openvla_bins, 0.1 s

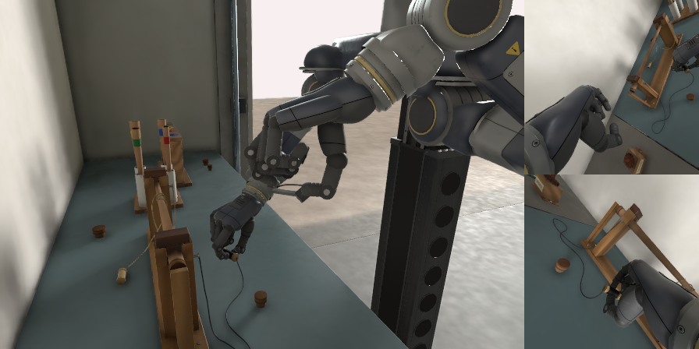R -73 177 716, -24 96 13, -61 -4 -79, 2, tips 18 34 106, 18 57 108, 6 45 63, -10 43 56, -22 42 51. L 28 24 386, -20 96 20, 95 24 -20, 15, tips 17 -26 106, 17 -68 108, 6 -43 74, -10 -40 66, -22 -39 60. Base. Camera 449, 0 -94 -33

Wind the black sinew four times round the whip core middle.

122 129 127 124 140 135 1 128 128 128 128 128 128 128 128 128 128 128 128 128 128 128 128 128 128 128 128 128 40 128 128 128 128 128 128 128 128 128 128 128 128 128 128 128 128 128 128
